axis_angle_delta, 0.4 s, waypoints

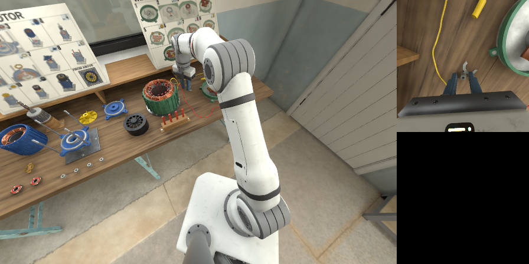R 563 419 818, 0 -1 -100, -25 -97 1, 27. Camera -10 170 1316, 51 16 -84, 29 -96 0

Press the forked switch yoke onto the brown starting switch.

position: 0.0 0.0 0.0; rotation: -0.02 0.03 -1.00 0.5; gripper: 0.0
